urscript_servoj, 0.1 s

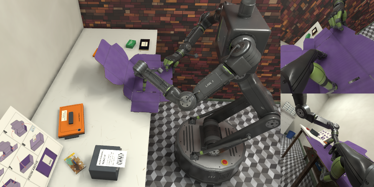R joints 16 59 -62 120 72 5 -30, 354 -68 814, 36 56 -75, 43 61 67, 30, tips 18 15 107, 16 78 107, 6 44 74, -10 40 66, -22 39 59. L joints 44 19 -42 81 71 -80 -51, 493 42 815, 2 -3 -100, -3 100 -3, 96, tips 15 12 122, 21 -105 125, 4 -107 126, -13 -107 122, -28 -104 102. Torso joints 395. Base. Camera 378 1098 1711, 10 -73 -68, -99 -11 -2
servoj([0.2781, 1.0263, -1.0863, 2.0986, 1.2647, 0.0877, -0.5273]) # right
rq_move(174) # right
set_thumb([0.018, 0.015, 0.107]) # right
set_index([0.016, 0.078, 0.107]) # right
set_middle([0.006, 0.044, 0.074]) # right
set_ring([-0.010, 0.040, 0.066]) # right
set_little([-0.022, 0.039, 0.059]) # right
servoj([0.7708, 0.3372, -0.7246, 1.4199, 1.2422, -1.3904, -0.8977]) # left
rq_move(0) # left
set_thumb([0.015, 0.012, 0.122]) # left
set_index([0.021, -0.105, 0.125]) # left
set_middle([0.004, -0.107, 0.126]) # left
set_ring([-0.013, -0.107, 0.122]) # left
set_little([-0.028, -0.104, 0.102]) # left
set_torso([0.395])
set_base([0.000, 0.000, 0.0000])

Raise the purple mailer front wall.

servoj([0.0797, 0.9416, -0.7503, 2.1558, 1.2996, -0.1511, -0.5959]) # right
rq_move(175) # right
set_thumb([0.016, 0.016, 0.106]) # right
set_index([0.017, 0.078, 0.108]) # right
set_middle([0.006, 0.043, 0.075]) # right
set_little([-0.021, 0.039, 0.060]) # right
servoj([0.7660, 0.3320, -0.7419, 1.3983, 1.2285, -1.3952, -0.9035]) # left
rq_move(24) # left
set_thumb([0.015, 0.007, 0.123]) # left
set_index([0.021, -0.106, 0.124]) # left
set_middle([0.005, -0.096, 0.128]) # left
set_torso([0.394])
set_base([0.000, 0.000, 0.0001])
